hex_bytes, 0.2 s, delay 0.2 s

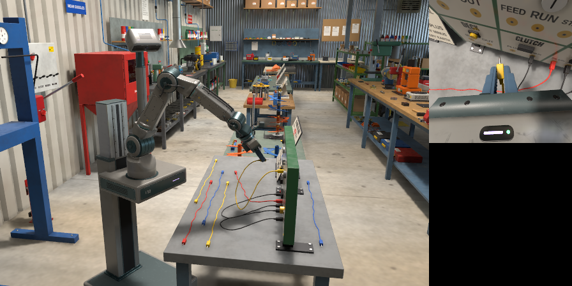R 225 548 1651, 56 82 12, 20 1 -98, 12. Base. Camera 773, 0 28 96, 100 0 0

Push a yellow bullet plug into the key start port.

89198784E7207F494BFFF800800800
